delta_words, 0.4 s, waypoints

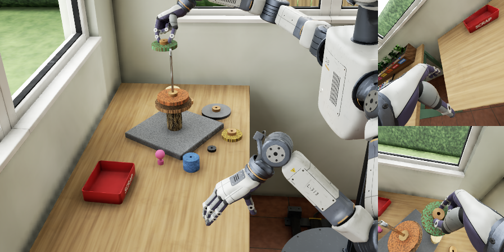R -114 619 1686, -14 88 -45, -95 1 32, 16, tips 16 25 124, 15 68 125, 6 45 63, -10 43 56, -22 42 51. L 80 797 896, 0 100 0, 100 0 10, 96, tips 15 12 123, 21 -106 124, 4 -106 125, -13 -107 122, -28 -104 102. Base. Camera 958, -2 51 86, 100 3 0

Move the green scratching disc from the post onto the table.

R left 18 down 149 away 85 cw 10 close 15t503525492i504476492m500500501r500500500l500500500 L right 0 B500500500
